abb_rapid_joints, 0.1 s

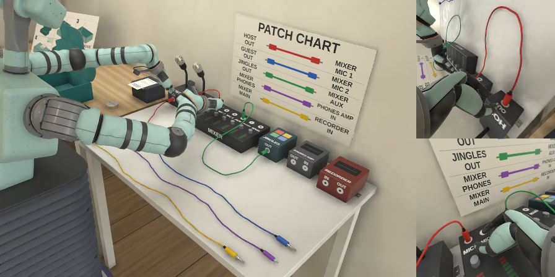R joints 69 42 -50 78 28 -58 148, 769 -145 873, 62 56 -54, 67 -74 0, 13, tips 13 21 104, 12 57 105, 6 36 63. L joints 86 35 -55 67 89 -76 -36, 709 84 872, 54 29 -79, -2 94 34, 13, tips 13 -21 104, 13 -57 106, 5 -37 62. Torso joints 162. Base. Camera -217 -1081 1554, 60 60 -53, 72 -70 3
T_ROB_R: MoveAbsJ [68.8,42.1,-50.4,78.5,27.9,-58.3,148.1], vmax, fine, tool0;
T_ROB_R: g_MoveTo 12.9;
T_ROB_R: Set_thumb [12.7,21.3,104.5];
T_ROB_R: Set_index [12.4,57.5,105.2];
T_ROB_R: Set_middle [5.7,36.0,62.5];
T_ROB_L: MoveAbsJ [86.4,34.7,-55.3,67.0,89.4,-75.8,-36.5], vmax, fine, tool0;
T_ROB_L: g_MoveTo 13.3;
T_ROB_L: Set_thumb [12.7,-21.2,104.2];
T_ROB_L: Set_index [12.7,-57.5,105.5];
T_ROB_L: Set_middle [5.2,-36.7,62.1];
Set_torso [161.8];
Set_base [0.0,0.0,0.0];

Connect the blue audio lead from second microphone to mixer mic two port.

T_ROB_R: MoveAbsJ [68.0,49.2,-49.4,87.9,35.3,-61.6,144.0], vmax, fine, tool0;
T_ROB_R: g_MoveTo 14.5;
T_ROB_R: Set_thumb [12.8,20.0,104.4];
T_ROB_R: Set_index [12.4,58.7,105.2];
T_ROB_R: Set_middle [5.7,36.1,62.7];
T_ROB_L: MoveAbsJ [86.7,37.5,-56.3,74.3,86.7,-77.6,-25.8], vmax, fine, tool0;
T_ROB_L: g_MoveTo 15.4;
T_ROB_L: Set_thumb [12.8,-19.3,104.2];
T_ROB_L: Set_index [12.6,-58.7,105.5];
T_ROB_L: Set_middle [5.0,-36.9,61.5];
Set_base [0.0,0.1,0.0];
